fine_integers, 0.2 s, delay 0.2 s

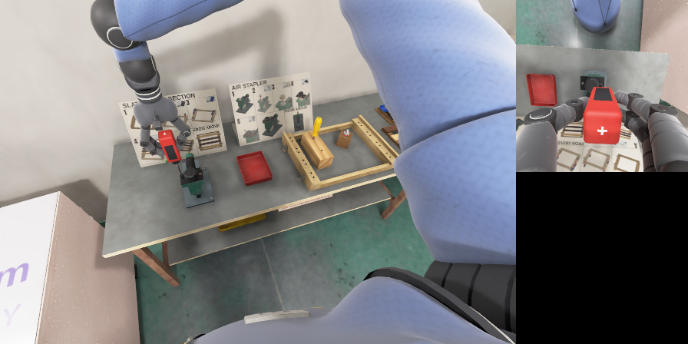R 714 94 331, 1 2 -100, -1 100 2, 36, tips 0 -29 176, 15 29 177, -15 29 177. Base. Head -17 51. Camera 130 -25 851, 60 -18 -78, -29 -96 0
71425,9441,33082,-107,31307,298,3564,0,-2944,17615,1517,2870,17730,-1517,2871,17746,0,0,0,-2912,8879

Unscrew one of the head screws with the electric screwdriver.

71379,7955,36598,-116,31308,297,2081,0,-320,16610,1517,820,17065,-1517,817,17068,21,16,1,-2910,8873
